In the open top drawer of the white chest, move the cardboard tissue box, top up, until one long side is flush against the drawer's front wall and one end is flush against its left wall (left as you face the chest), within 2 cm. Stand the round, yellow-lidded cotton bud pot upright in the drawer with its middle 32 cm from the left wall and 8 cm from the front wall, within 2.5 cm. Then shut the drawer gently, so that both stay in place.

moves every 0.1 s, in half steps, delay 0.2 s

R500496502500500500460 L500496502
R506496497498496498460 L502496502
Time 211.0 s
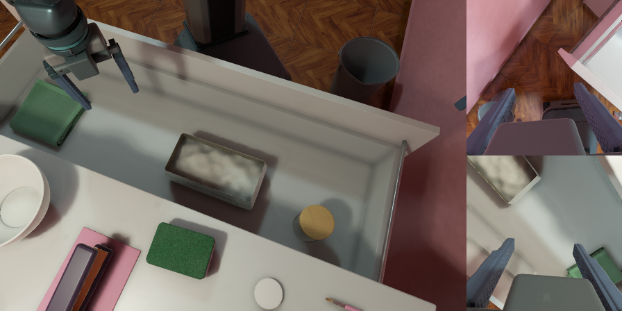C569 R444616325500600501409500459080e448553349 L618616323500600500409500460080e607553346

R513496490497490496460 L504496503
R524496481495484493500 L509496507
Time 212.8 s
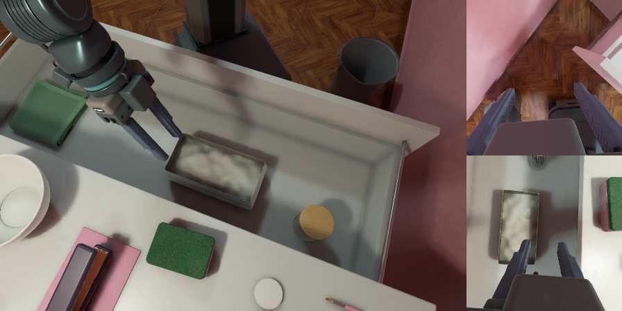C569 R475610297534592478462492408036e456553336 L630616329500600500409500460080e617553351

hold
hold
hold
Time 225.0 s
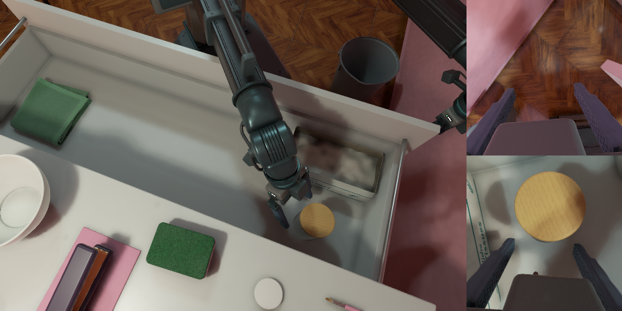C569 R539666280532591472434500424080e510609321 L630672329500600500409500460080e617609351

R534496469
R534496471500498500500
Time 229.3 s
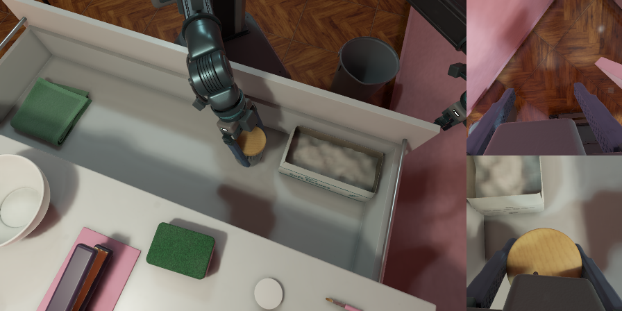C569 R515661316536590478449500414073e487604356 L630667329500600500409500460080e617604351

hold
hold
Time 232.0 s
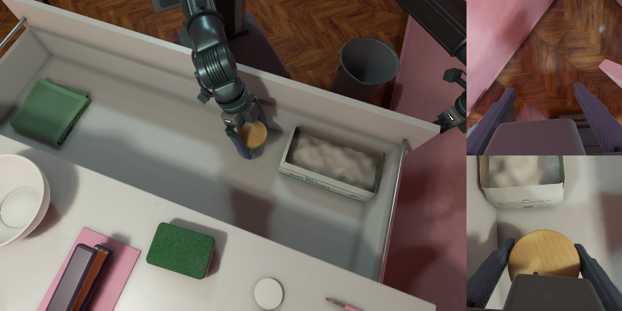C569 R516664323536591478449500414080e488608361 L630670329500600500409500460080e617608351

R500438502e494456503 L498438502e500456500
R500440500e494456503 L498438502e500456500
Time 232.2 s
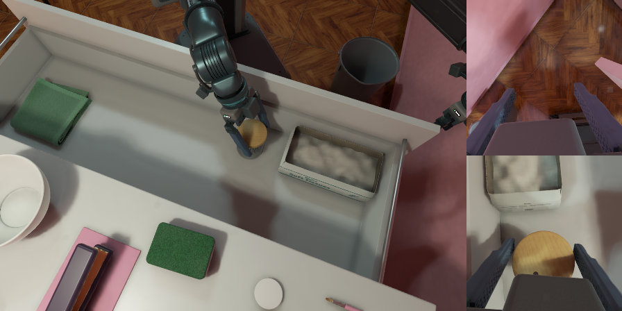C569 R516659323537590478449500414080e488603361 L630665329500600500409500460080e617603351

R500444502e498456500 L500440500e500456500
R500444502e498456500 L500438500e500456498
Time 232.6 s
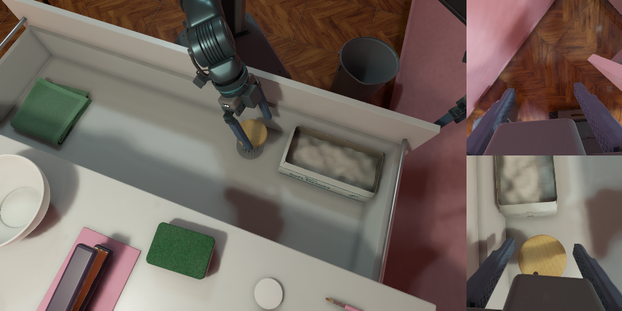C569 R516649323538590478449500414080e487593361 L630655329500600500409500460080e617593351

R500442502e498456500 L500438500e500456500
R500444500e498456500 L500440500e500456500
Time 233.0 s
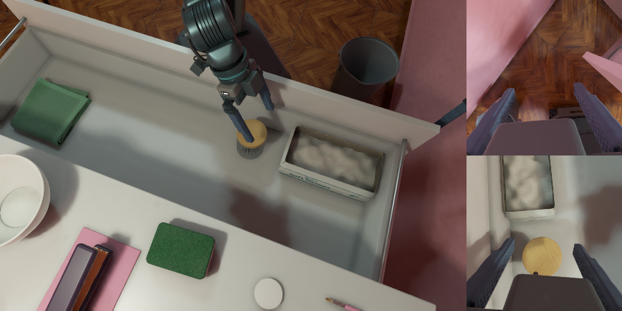C569 R516639323538590477449500414080e487583361 L630645329500600500409500460080e617583351

R498446502e500456500 L500442502e500456500
R498454502e503456496 L500450500e500456500
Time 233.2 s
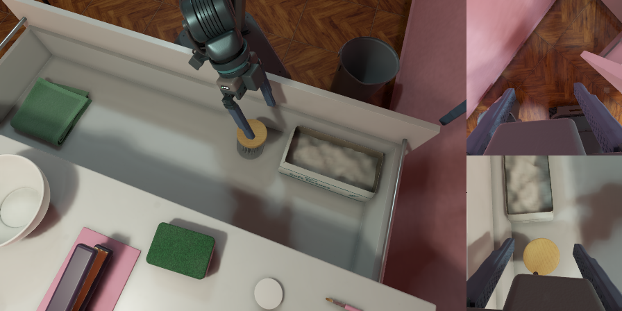C569 R516634323538590478449500414080e487578361 L630640329500600500409500460080e617578351

R500466502e505466495 L500464502e500466500
Re502486498 L498482502e500486500
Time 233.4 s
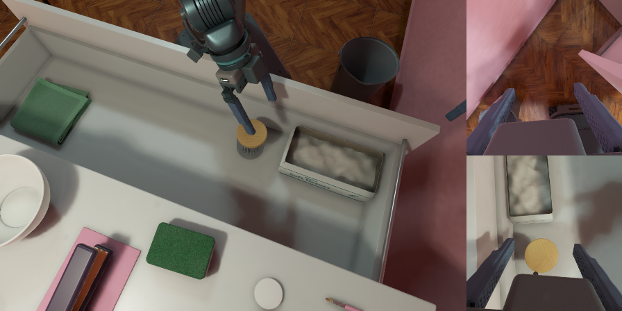C569 R516629323537590478449500414080e487573361 L630635329500600500409500460080e617573351

hold
R498498500
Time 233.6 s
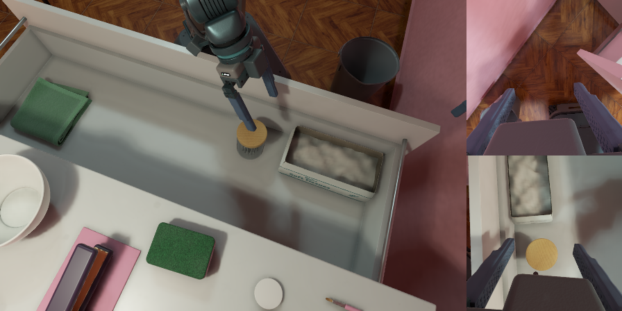C569 R516626323536591478449500414080e488569361 L630632329500600500409500460080e617569351

hold
hold
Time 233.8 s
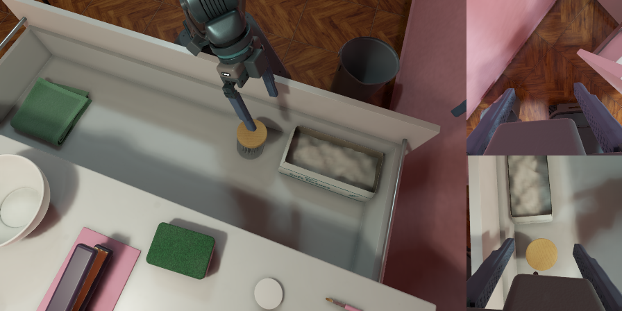C569 R516626323536591479449500414080e488569361 L630632329500600500409500460080e617569351

R508498513500506502460
R518500526499512504460
R528500543499520506460
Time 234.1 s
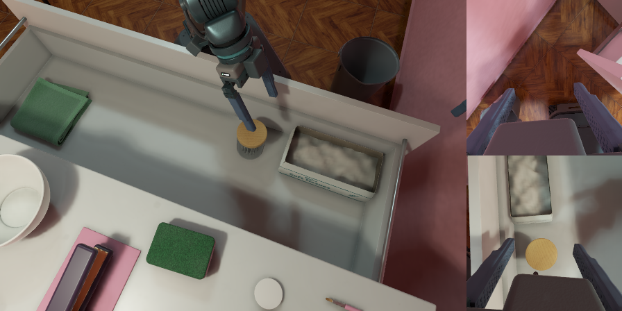C569 R516626323536591478449500414080e488569361 L630632329500600500409500460080e617569351

R534500554497528508500
R538500559495532509460
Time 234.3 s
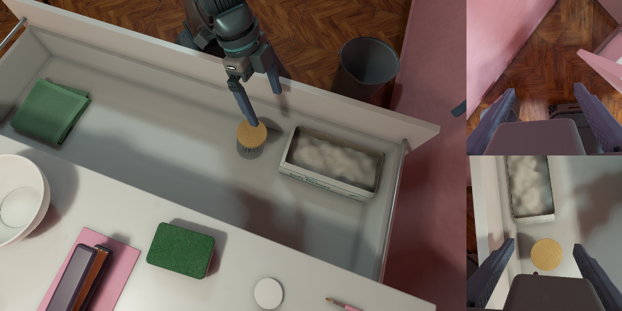C569 R518626325534591477445499417080e490569364 L630632329500600500409500460080e617569351

R541498563495532509460
R543496565495534507460
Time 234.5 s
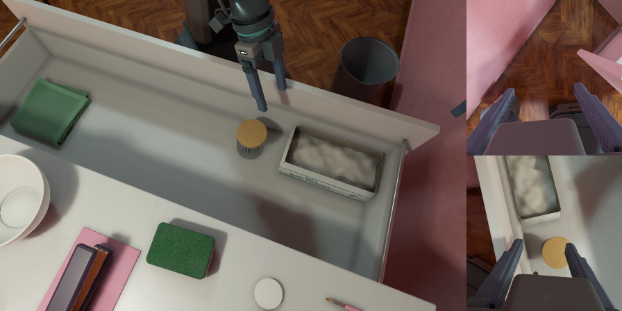C569 R523627332526592471434495425050e496569372 L630632329500600500409500460080e617569351

R543494563493534507472
R540494559493532505500
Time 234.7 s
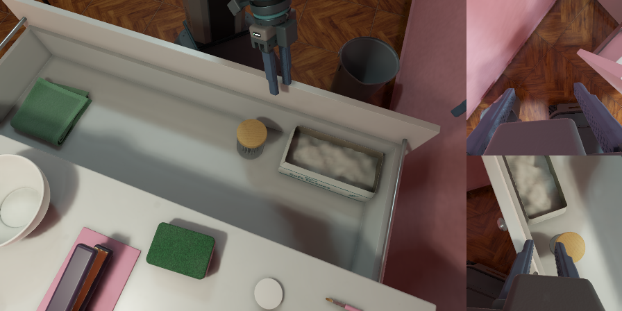C569 R527627339519592466426491434021e502569380 L630632329500600500409500460080e617569351

R536492556495530505500
R528492545494522503500
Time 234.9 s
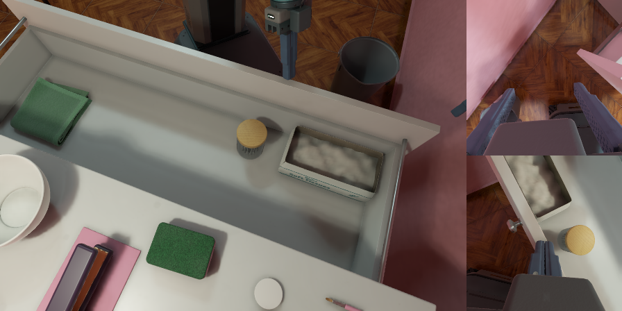C569 R532626346512591461418487444000e509569389 L630632329500600500409500460080e617569351

R518494530496516503500
R508496515498508500500
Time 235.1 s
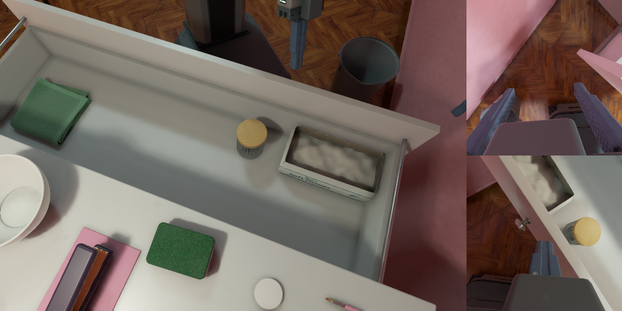C569 R535626350507591459414485451000e515569396 L630632329500600500409500460080e617569351

hold
hold
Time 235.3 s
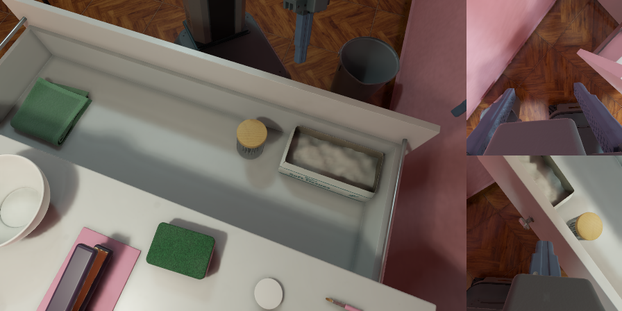C569 R537626353504590456411483457000e518569399 L630632329500600500409500460080e617569351

hold
hold
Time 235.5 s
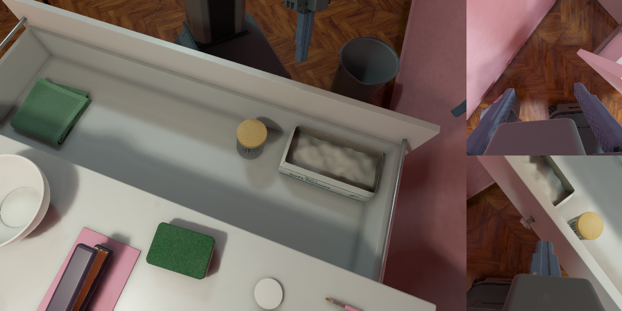C569 R538625354503590456411483458000e519569400 L630632329500600500409500460080e617569351

L500498500
R500508502e502510500 L500506500e500510500
R500524502e502528500 L498524502e500528500
R498540502e502540498 L498540502e500540500
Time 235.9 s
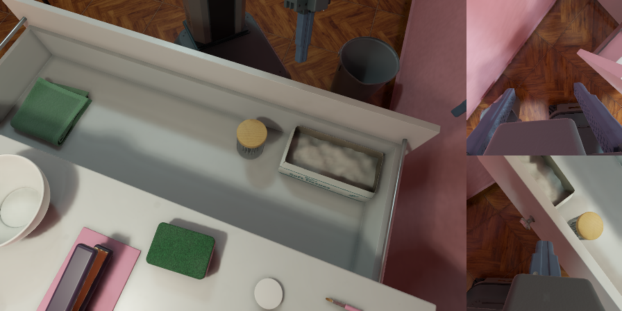C569 R538625354504590456411483458000e519569400 L630632329500600500409500460080e617569351

R498548502e501544496 L498548500e500544500
R498548500e501544496 L500546500e500544500
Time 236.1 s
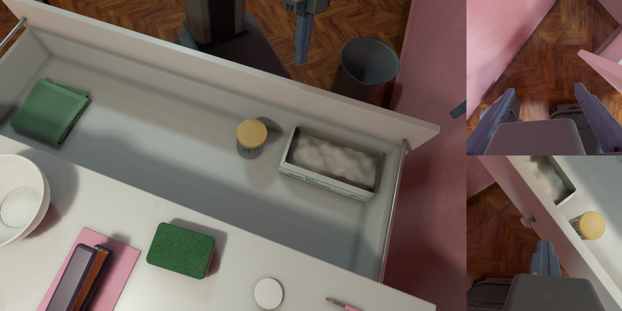C569 R538627354504590456411483458000e519572400 L630633329500600500409500460080e617572351

R498538500e500542500 L500538502e500542500
R498522502e500526502 L498522502e500526500
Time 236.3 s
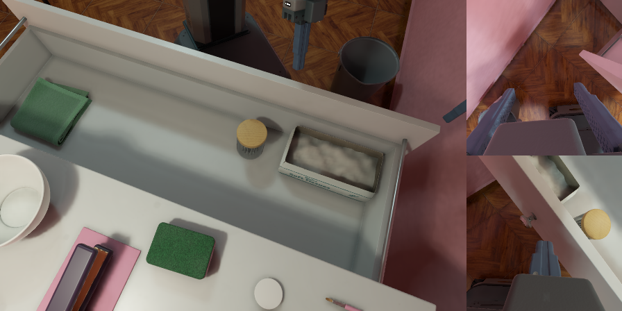C569 R538632354504590456411483458000e519577400 L630638329500600500409500460080e617577351

hold
L498496500
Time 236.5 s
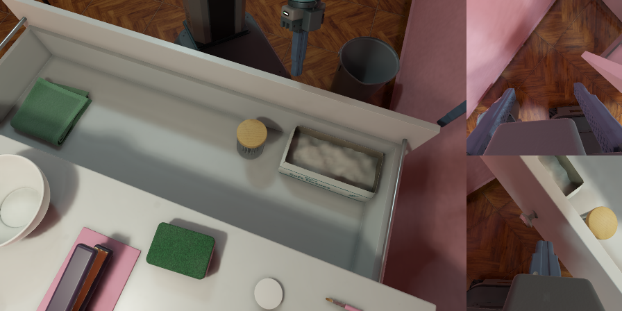C569 R537638354503590456411483458000e518581400 L630644329500600500409500460080e617581351

hold
R500498500
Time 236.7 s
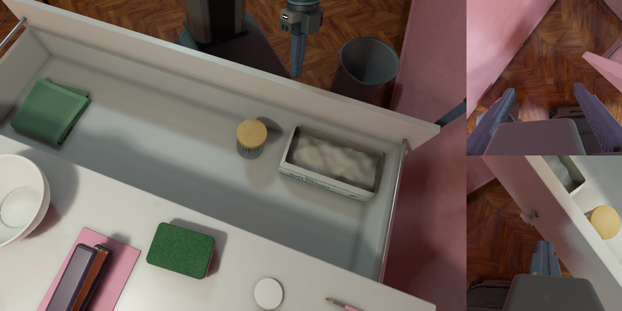C569 R537639354504590456411483458000e518583400 L630646329500600500409500460080e617583351

hold
R497498494
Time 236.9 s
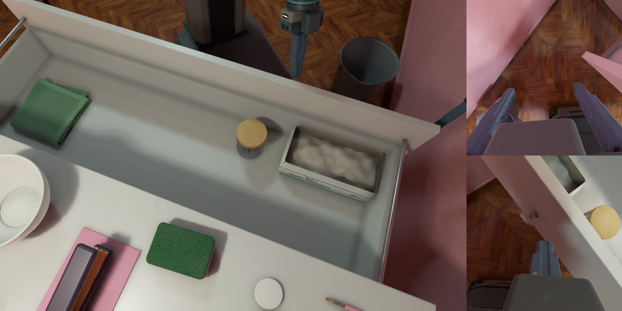C569 R537639354504590456411483458000e518582400 L630645329500600500409500460080e617582351

R492498483
R486498468
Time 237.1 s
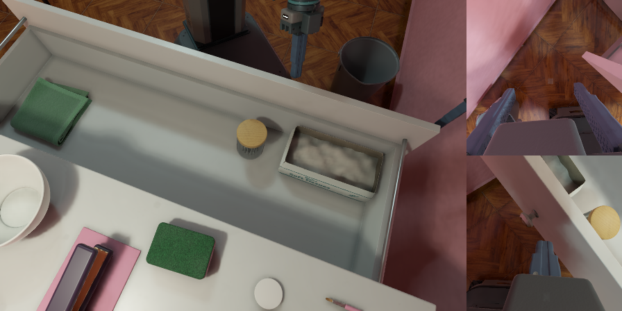C569 R538639354504590456411483458000e519582400 L630645329500600500409500460080e617582351

R482498454
R476498441
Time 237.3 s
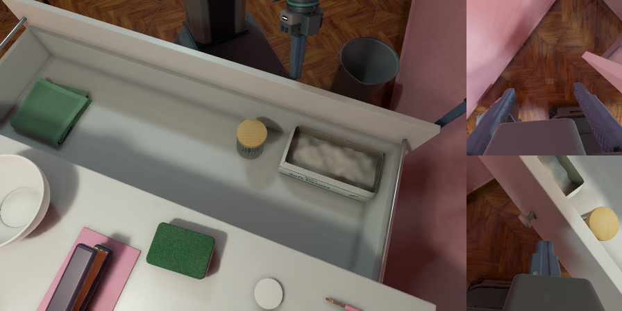C569 R537639353504590456411483458000e518582398 L630645329500600500409500460080e617582351

R470496425
R465496408
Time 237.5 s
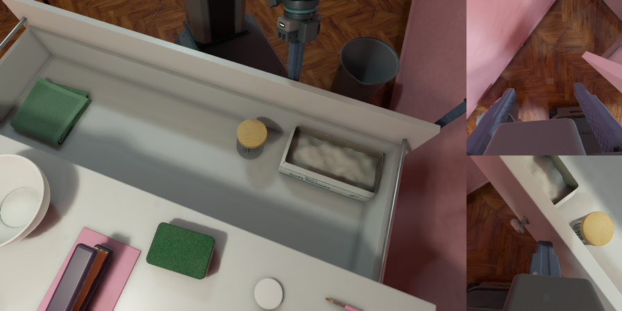C569 R535639348504590457411483457000e517582394 L630645329500600500409500460080e617582351

R465496406 L498498500
R465496408
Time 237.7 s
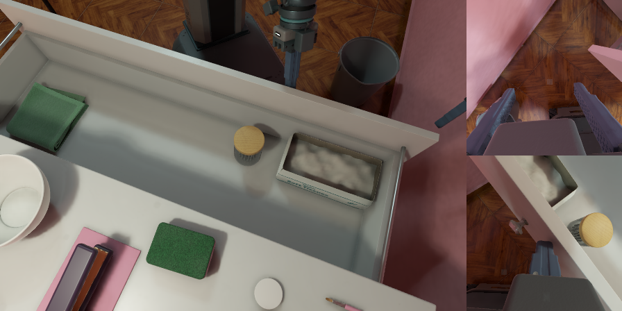C569 R532639341504590457411484457000e515582388 L630645329500600500409500460080e617582351

R465496408 L500498502
R465496406498502500500
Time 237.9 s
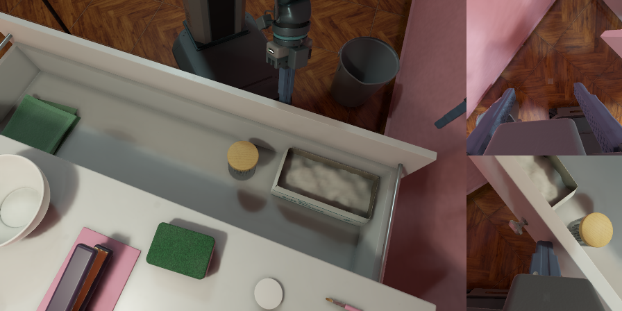C569 R529639331504590457411484457000e513582379 L630645329500600500408500460080e617582351

R465496408
R465496408
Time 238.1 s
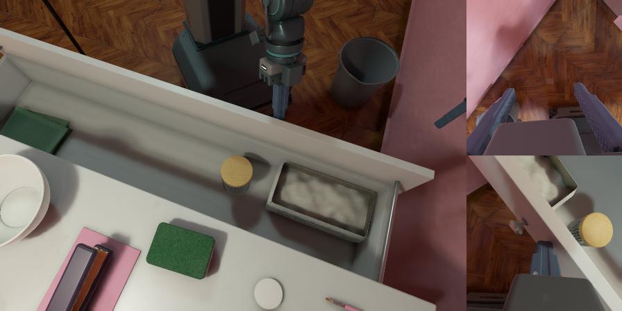C569 R526639324504590457411484457000e511582370 L630645329500600500409500460080e617582351

R465496408
R467496408
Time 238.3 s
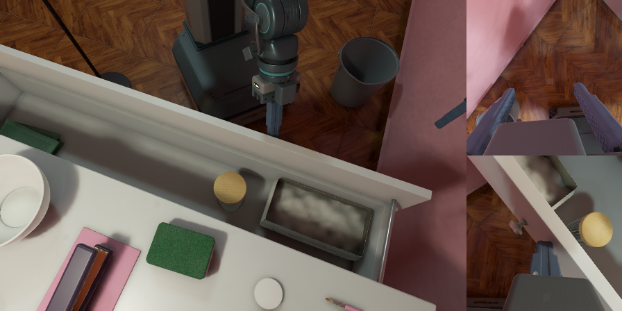C569 R521639311504590457411484458000e509582361 L630645329500600500409500460080e617582351

R468496411
R471496417
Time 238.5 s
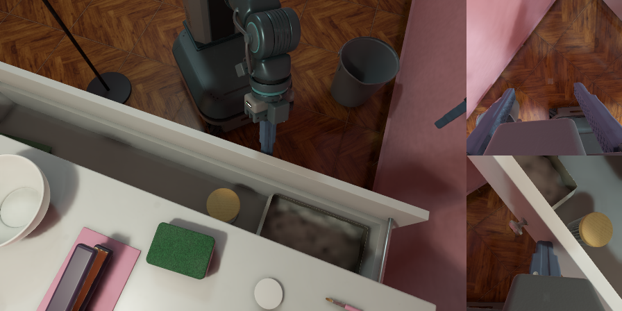C569 R518639302504590457411484458000e506582352 L630645329500600500409500460080e617582351

R471496423
R477496431
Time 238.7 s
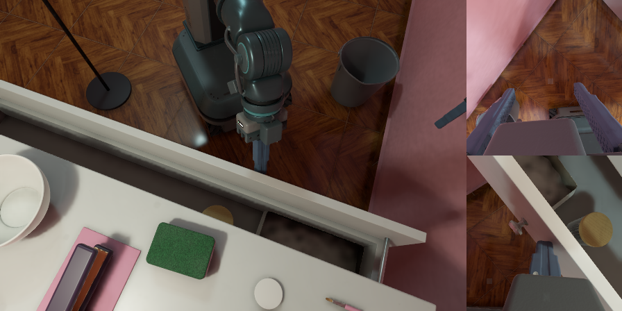C569 R515639295504590457411484458000e504582343 L630645329500600500409500460080e617582351

R480496438
R483496450
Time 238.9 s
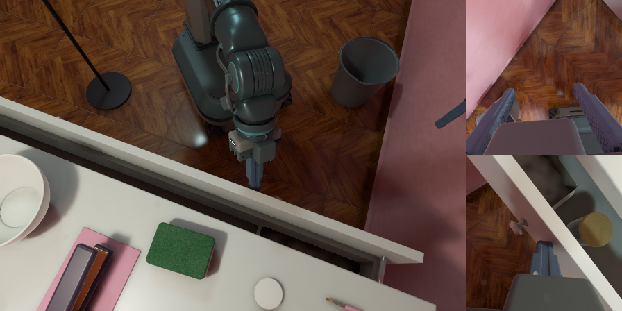C569 R512639286504590457411484458000e502582335 L630645329500600500409500460080e617582351

R484496458
R487496465
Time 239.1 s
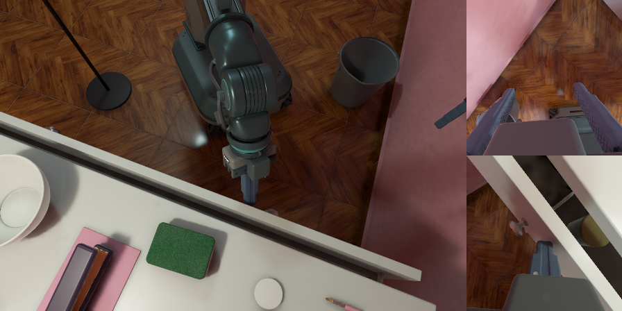C569 R509639279504590457411484458000e500582329 L630645329500600500409500460080e617582351

R490496473
R493496479
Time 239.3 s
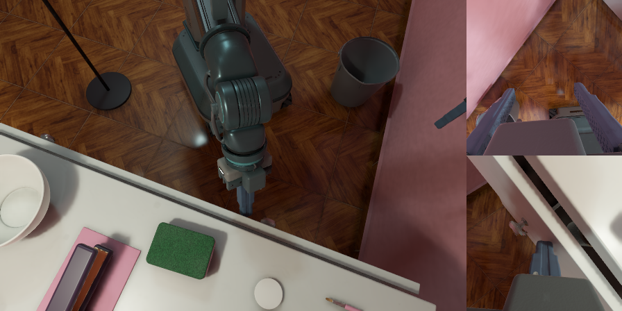C569 R507639273504590457411484458000e498582324 L630645329500600500409500460080e617582351

R496496482
R496496484
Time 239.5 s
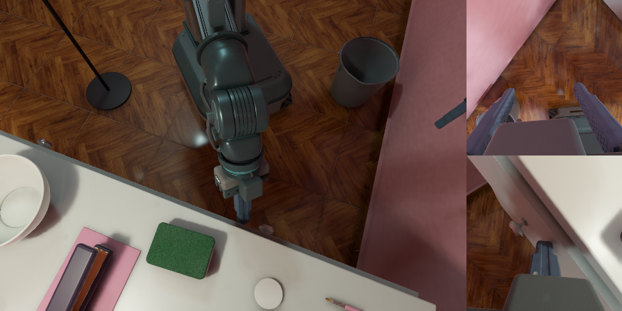C569 R506639270504590457411484458000e498582321 L630645329500600500409500460080e617582351

R496496486498500500500
R497496492
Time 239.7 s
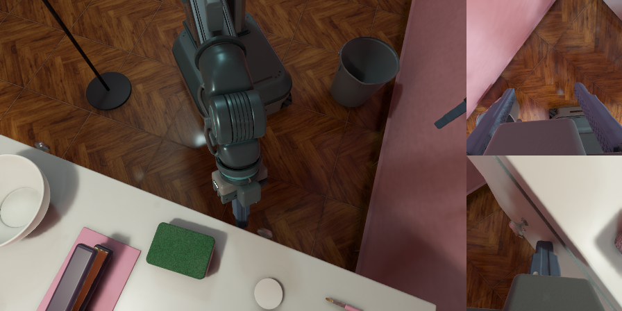C569 R505639268504590457411484458000e497582319 L630645329500600500409500460080e617582351

R500496498
hold
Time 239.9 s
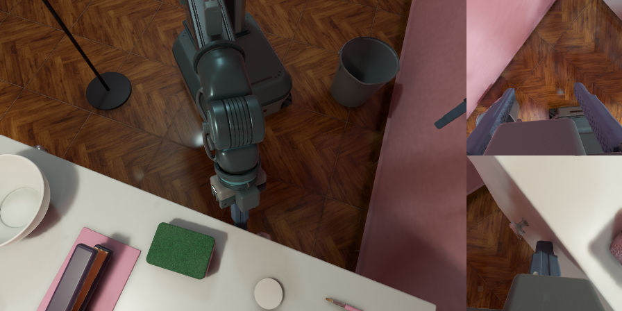C569 R504639267504590457411483458000e497582318 L630646329500600500409500460080e617582351

hold
hold
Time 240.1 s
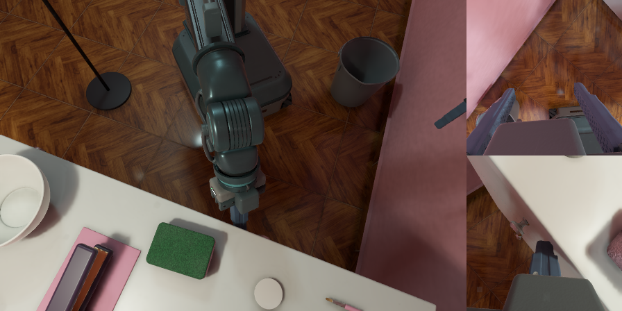C569 R504639266503590456411483458000e497582317 L630645329500600500409500460080e617582351

R503496520
R507496539500500500540
R511496563500500500540
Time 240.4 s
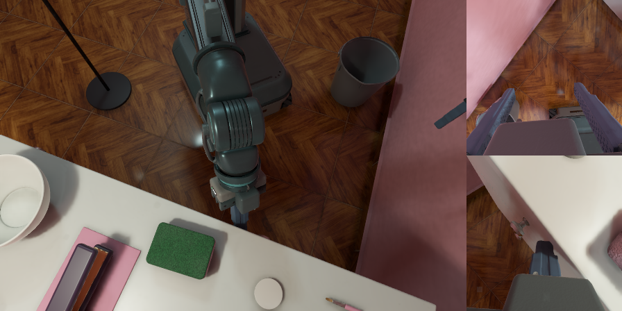C569 R504639266503590456411483458000e497582318 L630645329500600500409500460080e617582351

R515496579500500500540
R516496587500500500540
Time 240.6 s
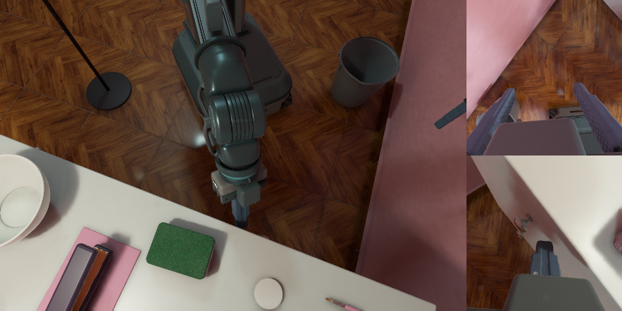C569 R505639268503590456411483458000e497582321 L630646329500600500409500460080e617582351

R515496583500500500540
R511496565500500500540
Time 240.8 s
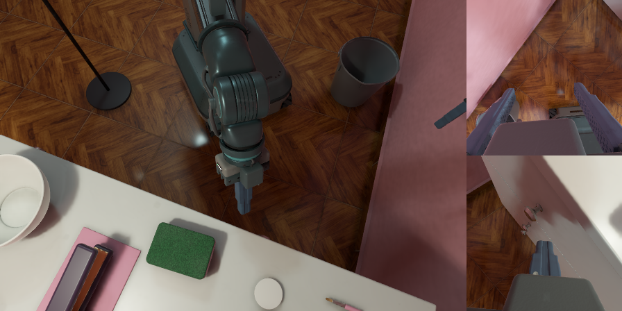C569 R507639278503590456411483458000e498582330 L630645329500600500409500460080e617582351

R508498545500500500540
R503498522500500500540
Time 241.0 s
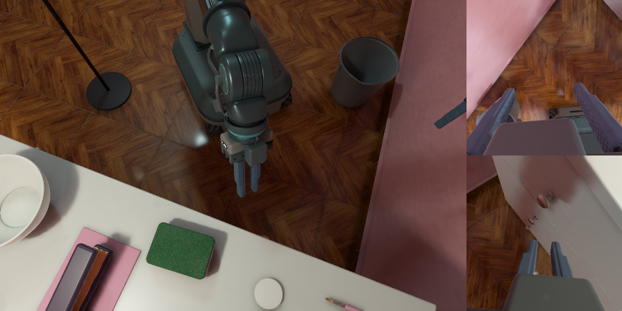C569 R508639285503590456411483458018e499582339 L630645329500600500409500460080e617582351

hold
hold
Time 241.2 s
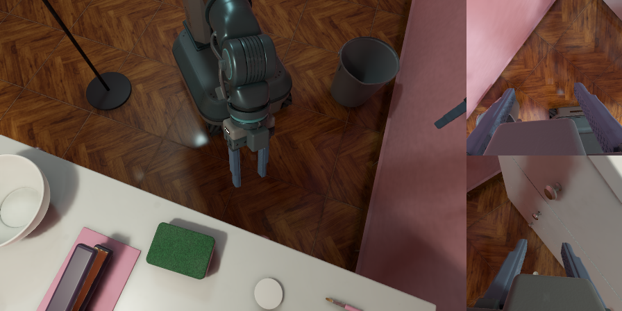C569 R509639292503590456411483458054e500582343 L630645329500600500409500460080e617582351

R500498502
hold
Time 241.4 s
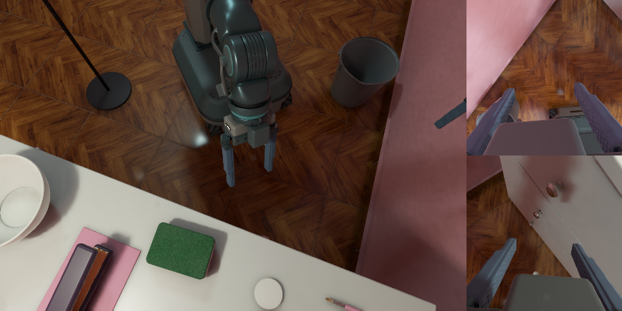C569 R509639293503590456411483458079e500582344 L630645329500600500409500460080e617582351

hold
hold
